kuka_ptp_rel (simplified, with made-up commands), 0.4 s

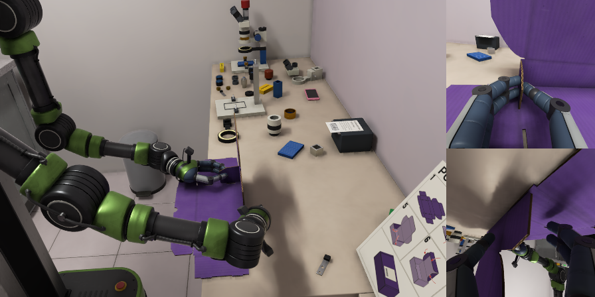R joints 9 37 41 70 -77 133, 648 -117 805, -30 68 -66, -80 -56 -21, 86, tips 0 -52 146, 12 51 147, -12 51 147. L joints -2 -6 83 96 -44 -8, 615 120 798, 99 -9 -14, -9 -100 1, 0, tips 0 8 145, 12 -7 145, -12 -7 147. Torso joints 582. Base. Camera 647 -809 1482, -2 85 -53, 100 -2 -8

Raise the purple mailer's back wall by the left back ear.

R: PTP_REL {A1 0.36, A2 -0.89, A3 -0.52, A4 0.42, A5 0.24, A6 -1.83}
R: GRIP(86.1)
L: SET_index({index_x 0.0, index_y -1.2, index_z 0.3})
L: SET_middle({middle_x 0.0, middle_y 1.0, middle_z -0.7})
